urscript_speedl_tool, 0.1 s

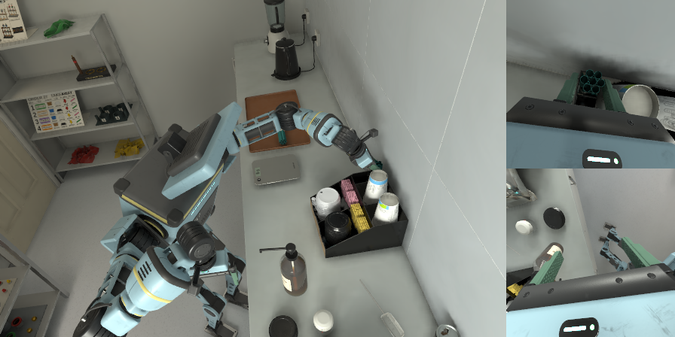R -236 858 452, -1 100 0, -100 -1 -7, 109. L 333 966 940, 62 78 6, 10 0 -100, 45. Base. Camera 1165, -10 69 72, 99 15 0

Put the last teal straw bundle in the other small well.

speedl(in_tool([0.000, 0.000, 0.000, 0.00, 0.00, 0.00]), a=5) # right
rq_move(2) # right
speedl(in_tool([0.001, -0.001, -0.016, 0.00, 0.00, 0.00]), a=5) # left
rq_move(151) # left
set_base([0.000, 0.000, 0.00])
